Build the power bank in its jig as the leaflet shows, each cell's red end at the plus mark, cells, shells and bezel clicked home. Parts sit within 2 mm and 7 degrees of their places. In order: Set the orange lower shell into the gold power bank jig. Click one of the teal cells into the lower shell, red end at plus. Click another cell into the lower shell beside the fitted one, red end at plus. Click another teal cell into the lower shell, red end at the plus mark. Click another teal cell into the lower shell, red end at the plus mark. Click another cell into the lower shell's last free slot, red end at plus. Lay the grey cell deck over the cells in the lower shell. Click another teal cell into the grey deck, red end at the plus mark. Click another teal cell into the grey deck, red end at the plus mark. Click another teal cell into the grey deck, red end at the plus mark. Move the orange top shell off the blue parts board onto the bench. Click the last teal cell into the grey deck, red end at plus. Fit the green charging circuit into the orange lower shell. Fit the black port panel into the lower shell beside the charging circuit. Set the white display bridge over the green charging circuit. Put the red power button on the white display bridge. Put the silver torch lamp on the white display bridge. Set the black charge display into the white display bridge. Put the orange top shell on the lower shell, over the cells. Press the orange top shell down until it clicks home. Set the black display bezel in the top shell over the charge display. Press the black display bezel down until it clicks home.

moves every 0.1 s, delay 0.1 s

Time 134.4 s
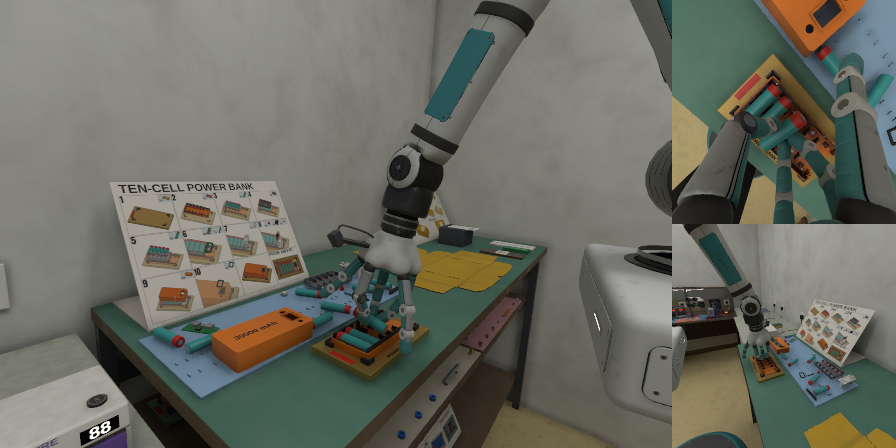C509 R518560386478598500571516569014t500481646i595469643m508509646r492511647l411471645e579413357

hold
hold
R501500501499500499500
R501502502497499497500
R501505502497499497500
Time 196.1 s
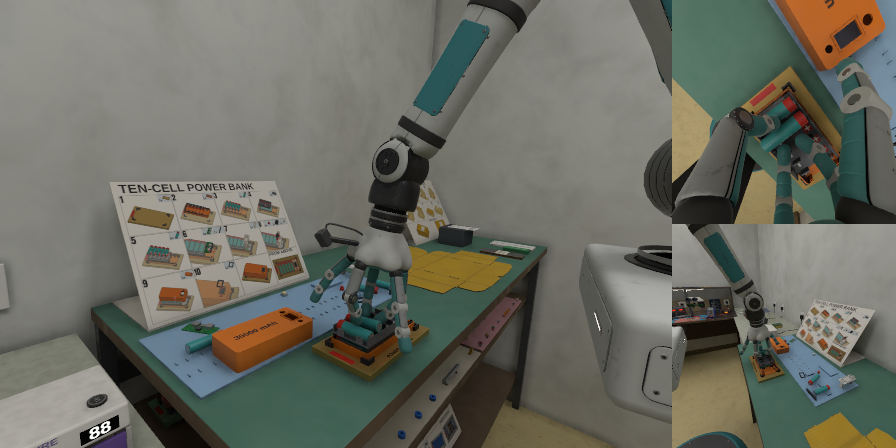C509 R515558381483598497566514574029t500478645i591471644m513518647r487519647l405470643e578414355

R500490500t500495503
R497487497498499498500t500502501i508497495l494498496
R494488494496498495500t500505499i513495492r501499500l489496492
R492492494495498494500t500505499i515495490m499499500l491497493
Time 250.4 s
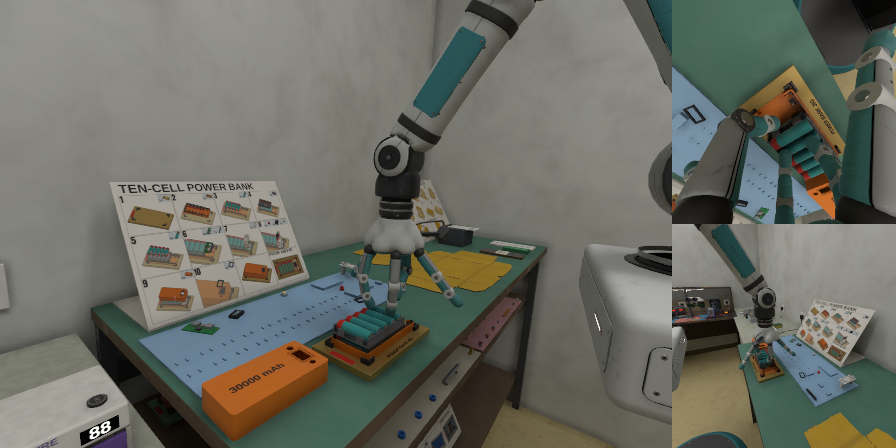C509 R528556397500600500435500424050t500479646i611464631m521533652r479532653l389464631e580414359

Rm493487495r508487495
Rm492486495r508486495
Rm495491497l497499497
Rt500499501m498496499l498499498
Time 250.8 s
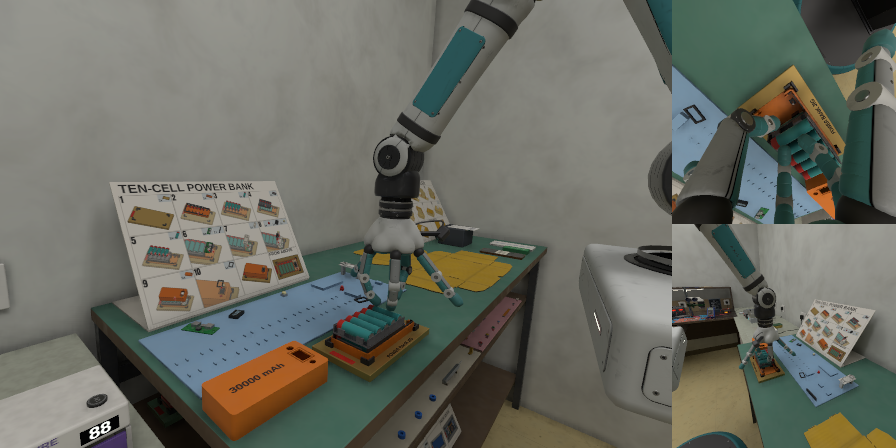C509 R528556397500600500435500424029t500478646i611464631m514519647r487519648l389464631e580414359

Rt500489505i498501502m505507503r494508503l502500502
Rt500466507i489504508m520527506r480527506l512504509
Rt500446503i480507514m532545503r468545503l521507514
Rt500445496i478507513m533546496r467546496l522507513
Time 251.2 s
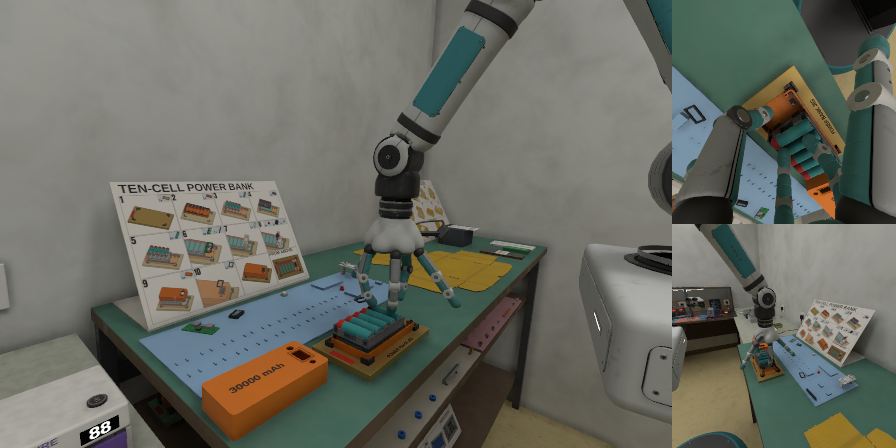C509 R528555397500600500435500424084t500447654i601467638m529540654r472538653l399467639e580414359

Rt500463493i484505508l516505508
Rm512516494
Rr495506497
hold
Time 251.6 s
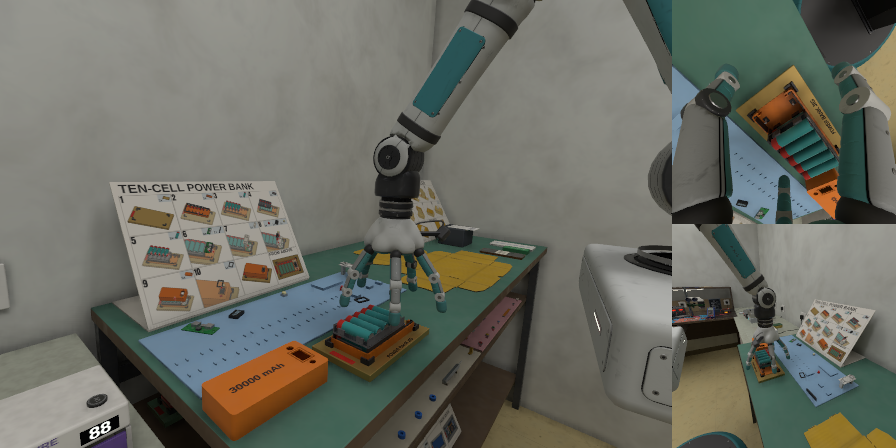C509 R528556397500600500435500424158t500410647i586472646m552572647r448572647l414472646e580414360

R501498500t500507499i497501500m499499499r500499499l503501500
R501496500t500511500i494502500m497496500r503496500l506502500
R500493500500501500500t500512500i492503500m495493500r505493500l508503500
R497492500500504500500t500510500i491503500m494492500r506492500l509503500
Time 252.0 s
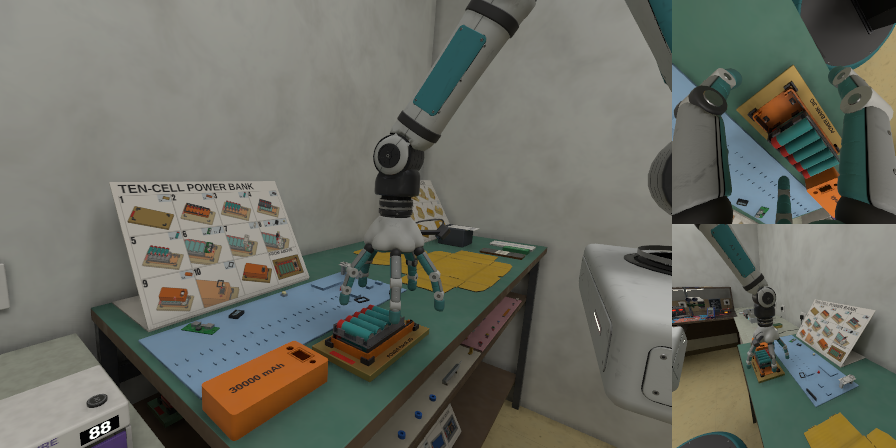C509 R528554397500600500434500424149t500420647i580474647m549568647r450568647l420474647e581414359

R493493501501507500500i490503500m494492500r506492500l510503500
R488496501501511499500t500505500i490503500m494492500r506492500l510503500
R484499500500514499500t500504500i490503500m494491500r506492500l511503500
R481500501500517500500t500504500i489503500m494491500r506492500l511504500
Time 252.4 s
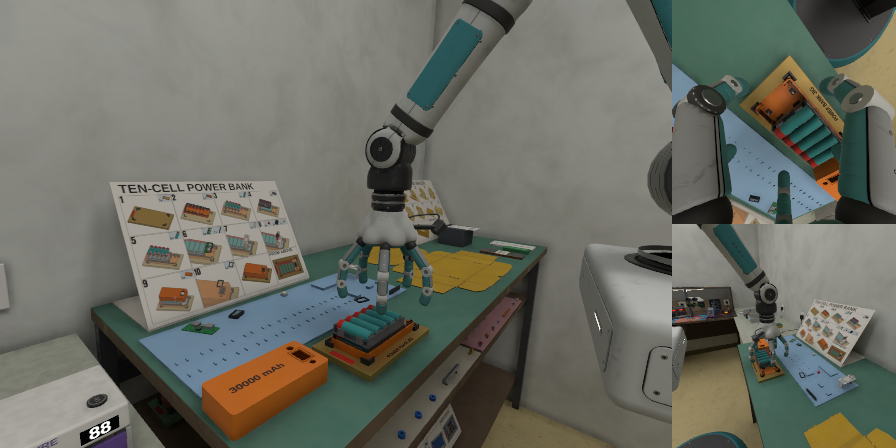C509 R521553397501600500422501438124t500429647i566479647m541556647r459557647l434478647e578414359

R480500501500519500500t500505500i489504500m494491500r506492500l511504500
R480499501501519500500t500506500i489504500m494491500r506491500l511504500
R479499501501519499500t500507500i489504500m493491500r506491500l511503500
R479499501500520499500t500508500i489503500m493491500r507491500l511503500
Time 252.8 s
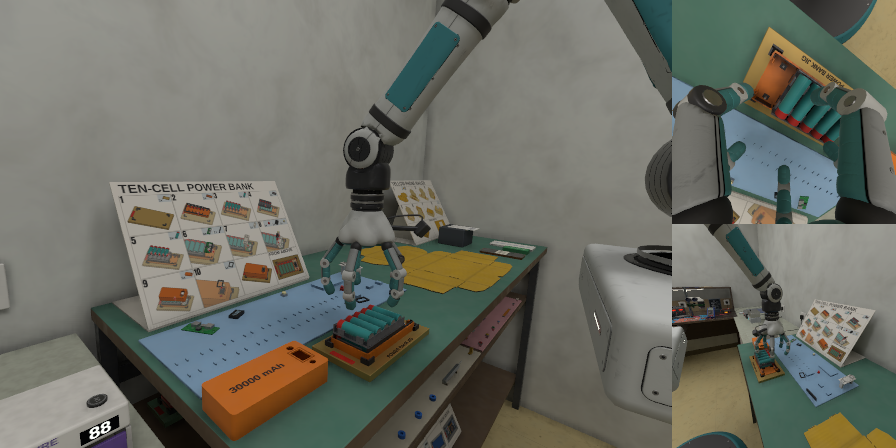C509 R513553398502600501409503459106t500435647i555482647m535547647r465548647l446482647e573417361

R479499500500520500500t500509500i489503500m493491500r507491500l511504500
R479499501500520500500t500509500i489504500m493491500r507491500l511504500
R479499501500520500500t500509500i488504500m493491500r507491500l511504500
R479500501500520500500t500509500i488504500m493490500r507490500l512504500
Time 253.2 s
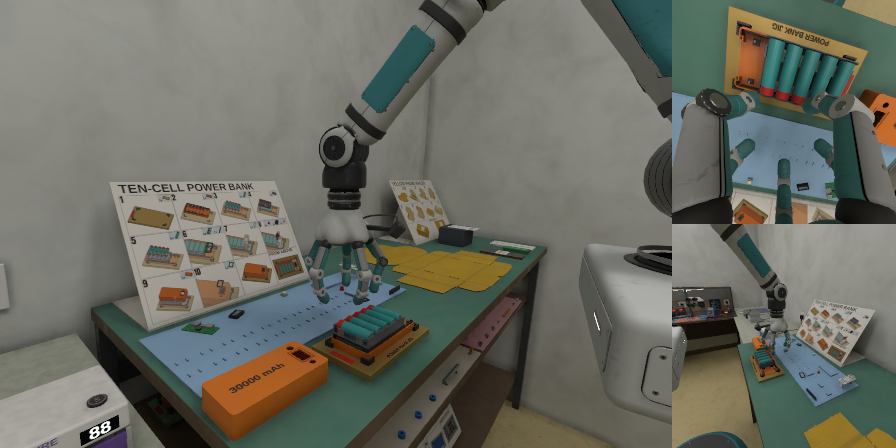C509 R503553398503600500401503489081t500446647i542487647m527537647r473538647l458487647e567420362

R479500501500520499500t500510500i488504500m493490500r507490500l512504500
R479499501500520499500t500511500i489503500m493490500r507490500l512504500
R479499501500519500500t500511500i495502500m496495500l505502500
R479499501500519500500t500511500i495501500m496495500r504495500l505501500
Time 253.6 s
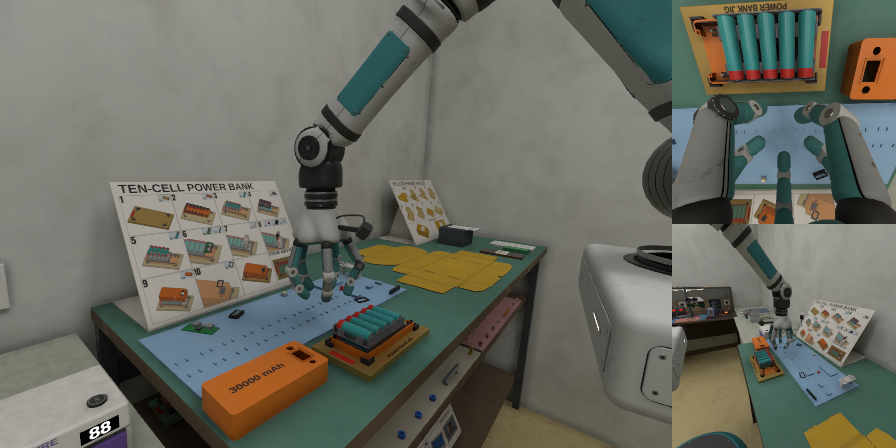C509 R494553398505600499402505518055t500459647i530490647m519526647r481527647l471491647e560424364

R479499501500520500500t500511500i497501500r503496500
R479499501500520500500t500502499i498501499m498497499r502497499l503501499
R479499501500520499500t500511495i483506492m489485492r511485492l517506492
R479499501500520499500t500503500i499500500m500499500r501499500l500501500
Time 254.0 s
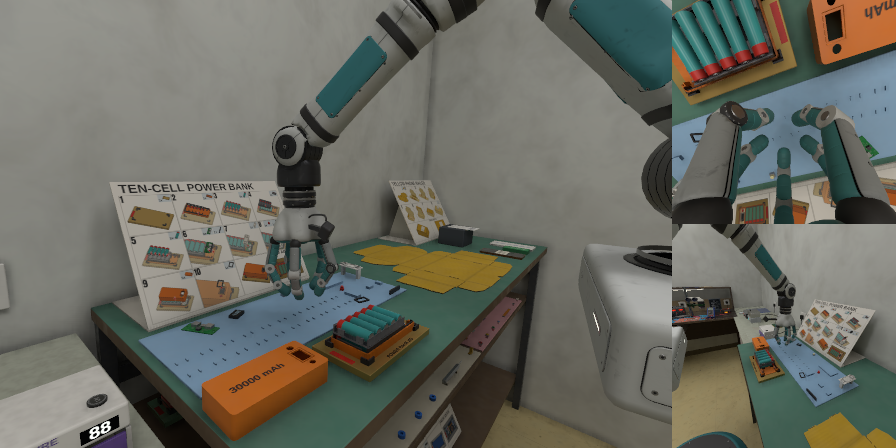C509 R484553398505600498412506546039t500468646i524492645m515521646r485520646l476492645e555428365

R479500501499520500500m502502501l497499501
R479499501499520500500t500500502
R479499502500519500500m502503501
R479499501500519500500
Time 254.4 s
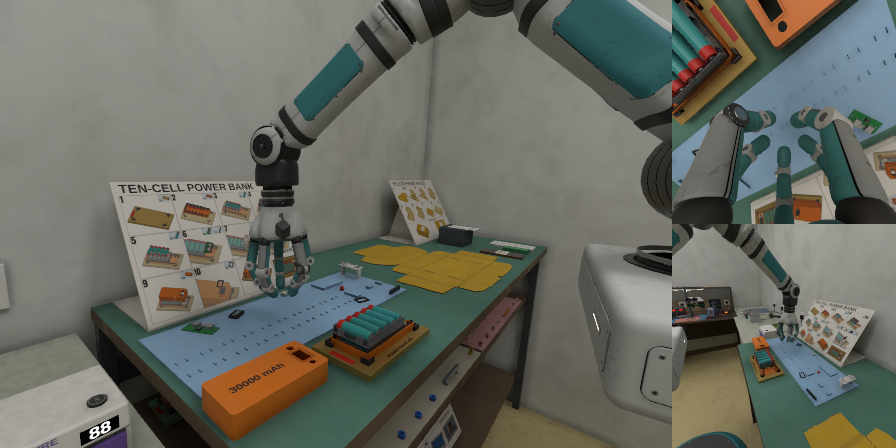C509 R475553399505600495429507570039t500472646i526491647m516522646r484522647l474492646e549434366

R479499501499520500500i501500500
R479499501499520500500
R479500501500520500500
R479499501500520500500
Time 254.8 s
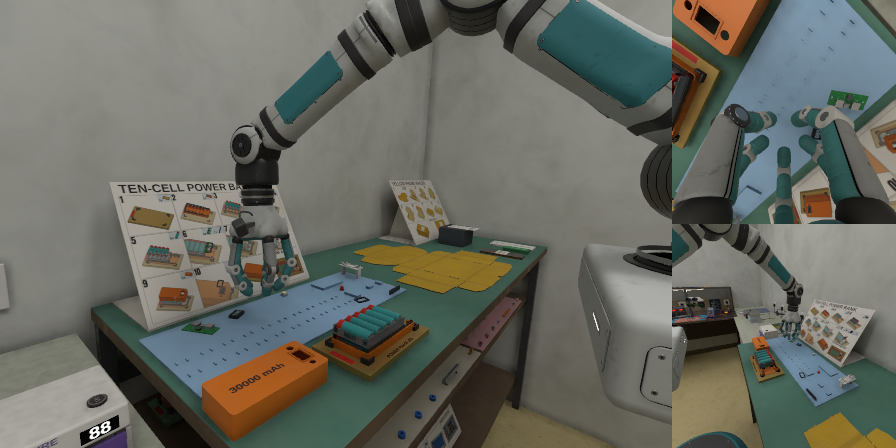C509 R464553399504600493457508590039t500472646i526491647m516522646r484522647l474492646e544440368

R479499501499520500500
R480499501499519500500
R480499501500519501500
R479499501500520501500
